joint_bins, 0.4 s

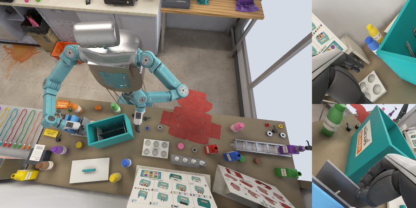R joints 51 43 -44 84 91 -80 -65, 486 -229 134, 0 0 -100, 1 100 0, 0, tips 15 39 123, 20 52 124, 4 52 125. L joints 49 54 -45 139 40 -96 63, 420 220 236, 0 0 -100, -100 0 0, 96, tips 15 12 123, 21 -106 124, 4 -106 125. Torso joints 327. Base. Camera 661 376 1205, -38 -5 -93, -12 99 -1

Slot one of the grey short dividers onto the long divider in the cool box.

151 135 132 144 141 108 150 0 128 128 128 128 128 128 128 128 128 128 128 128 128 128 128 128 255 128 128 128 128 128 128 128 128 128 128 128 128 128
